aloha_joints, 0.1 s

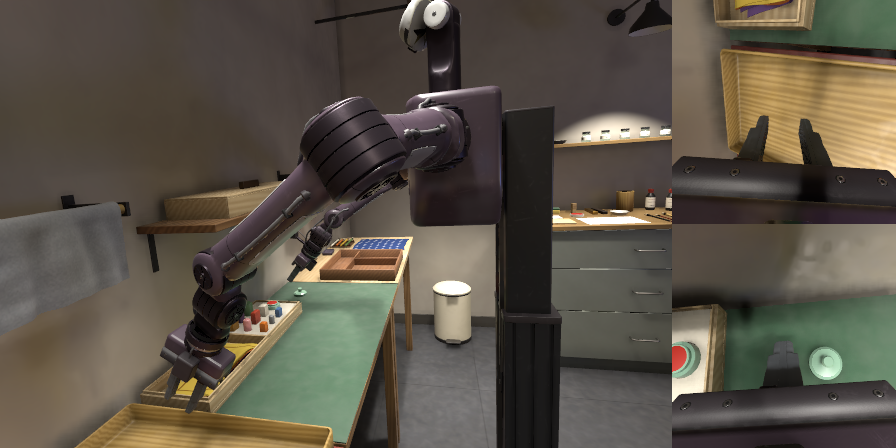R joints 56 59 -88 80 -20 -20 -84, 628 -362 89, 64 0 -77, 0 -100 0, 0. L joints 85 77 -118 99 -29 -16 15, 517 414 126, 49 0 -87, -87 0 -49, 34. Torso joints 803. Base. Camera 64 925 519, 27 -95 -17, -96 -26 -7
[1.485, 1.348, -2.055, 1.733, -0.511, -0.271, 0.263, 0.31, 0.985, 1.025, -1.531, 1.390, -0.344, -0.351, -1.471, 0.00, 0.803, 0.000, 0.000, 0.000]

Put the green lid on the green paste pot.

[1.485, 1.348, -2.055, 1.732, -0.511, -0.271, 0.263, 0.31, 0.982, 1.024, -1.533, 1.373, -0.343, -0.338, -1.477, 0.36, 0.803, 0.000, 0.000, 0.000]
